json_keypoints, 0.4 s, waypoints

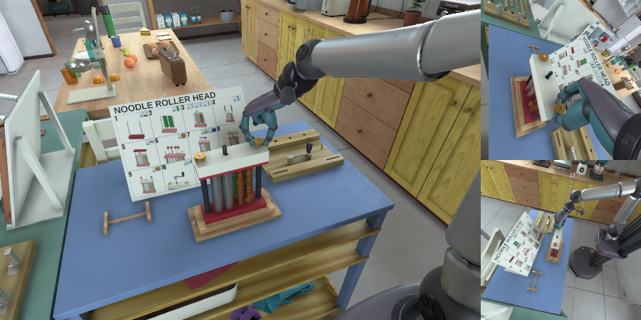R 532 127 245, -2 -1 -100, 67 74 -2, 19, tips 15 30 124, 23 62 125, 7 65 125, -10 43 56, -22 41 51. Base. Camera -16 361 645, 75 -25 -61, -34 -94 -3
{"arm": {"points": [533.5, 128.3, 365.2, 518.7, 112.4, 245.6, 544.7, 141.4, 244.8], "thumb": [15.0, 29.8, 123.9], "index": [23.5, 62.2, 125.4], "middle": [6.5, 65.2, 124.9], "ring": [-10.0, 43.4, 55.7], "little": [-21.7, 41.4, 51.2]}, "base": [0.0, 0.0, 0.000]}

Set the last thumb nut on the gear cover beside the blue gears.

{"arm": {"points": [532.5, 126.9, 365.2, 519.6, 124.5, 245.3, 543.4, 127.5, 245.1], "thumb": [16.7, 47.0, 118.8], "index": [22.0, 51.8, 121.3], "middle": [6.1, 54.9, 121.1], "ring": [-10.3, 42.9, 55.8], "little": [-21.0, 40.5, 52.1]}, "base": [0.0, 0.1, 0.000]}
